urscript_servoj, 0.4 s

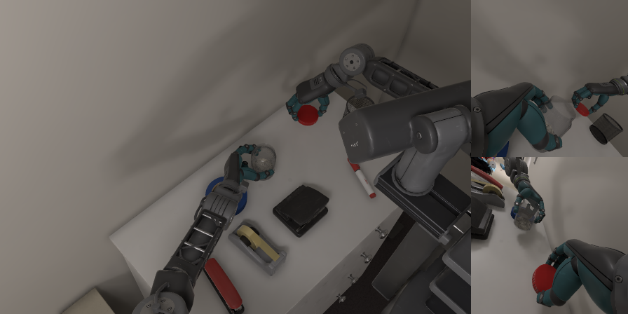R joints 32 51 -30 78 84 -65 -52, 579 -369 87, 0 0 -100, 59 81 0, 53, tips 16 11 125, 24 79 125, 5 79 125, -10 41 57. L joints 63 16 -101 72 62 4 80, 549 -165 90, -21 -88 -43, -97 23 0, 57, tips 14 -10 124, 23 -82 125, 6 -82 125, -10 -40 58. Torso joints 624. Camera 79 364 1240, 39 -36 -85, -67 -74 1
servoj([0.5560, 0.8841, -0.5310, 1.3590, 1.4737, -1.1358, -0.9004]) # right
rq_move(114) # right
set_thumb([0.016, 0.011, 0.125]) # right
set_index([0.024, 0.079, 0.125]) # right
set_middle([0.005, 0.079, 0.125]) # right
set_ring([-0.010, 0.041, 0.057]) # right
servoj([1.0913, 0.2707, -1.7552, 1.2481, 1.0866, 0.0761, 1.3968]) # left
rq_move(103) # left
set_thumb([0.014, -0.010, 0.124]) # left
set_index([0.023, -0.082, 0.125]) # left
set_middle([0.006, -0.082, 0.125]) # left
set_ring([-0.010, -0.040, 0.058]) # left
set_torso([0.624])

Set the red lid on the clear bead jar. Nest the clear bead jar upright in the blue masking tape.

servoj([0.6291, 0.8676, -0.5836, 1.5563, 1.4800, -1.2644, -0.8544]) # right
rq_move(154) # right
set_thumb([0.019, 0.057, 0.111]) # right
set_index([0.021, 0.055, 0.120]) # right
set_middle([0.005, 0.057, 0.118]) # right
set_ring([-0.010, 0.043, 0.056]) # right
servoj([1.1382, 0.4463, -1.8105, 1.3664, 1.0804, 0.1329, 1.4332]) # left
rq_move(142) # left
set_thumb([0.018, -0.055, 0.111]) # left
set_index([0.022, -0.058, 0.120]) # left
set_middle([0.005, -0.059, 0.118]) # left
set_ring([-0.010, -0.041, 0.057]) # left
